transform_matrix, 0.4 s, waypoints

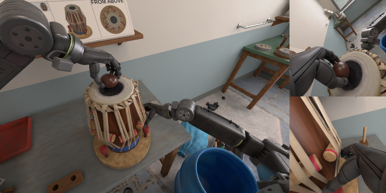R 466 -83 848, -11 81 -57, 99 14 0, 81, tips 13 -11 103, 18 89 104, 3 90 105, -10 90 102, -24 88 86. L 460 9 1073, 7 -12 -99, -50 86 -14, 42, tips 14 -13 104, 19 -66 105, 4 -67 105, -11 -61 102, -23 -62 92. Base. Head -14 43. Camera 133 -21 1291, 71 -18 -68, -24 -97 0
right matrix: -0.079 0.991 -0.111 0.466 0.566 0.136 0.813 -0.083 0.821 0.001 -0.571 0.848; gripper: 0.081; thumb: 0.013 -0.011 0.103; index: 0.018 0.089 0.104; middle: 0.003 0.090 0.105; ring: -0.010 0.090 0.102; little: -0.024 0.088 0.086
left matrix: -0.864 -0.499 0.073 0.460 -0.504 0.855 -0.120 0.009 -0.003 -0.140 -0.990 1.073; gripper: 0.042; thumb: 0.014 -0.013 0.104; index: 0.019 -0.066 0.105; middle: 0.004 -0.067 0.105; ring: -0.011 -0.061 0.102; little: -0.023 -0.062 0.092
base: 0.000 0.000 0.000
head: -0.245 0.748

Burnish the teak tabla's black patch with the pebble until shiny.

right matrix: -0.078 0.991 -0.111 0.466 0.566 0.136 0.813 -0.083 0.821 0.000 -0.572 0.848; thumb: 0.013 -0.010 0.103; middle: 0.003 0.089 0.105; little: -0.023 0.087 0.086
left matrix: -0.866 -0.496 0.070 0.438 -0.501 0.857 -0.118 0.043 -0.001 -0.137 -0.991 1.070; gripper: 0.027; thumb: 0.015 -0.044 0.094; index: 0.018 -0.047 0.100; middle: 0.004 -0.055 0.102; ring: -0.011 -0.057 0.101
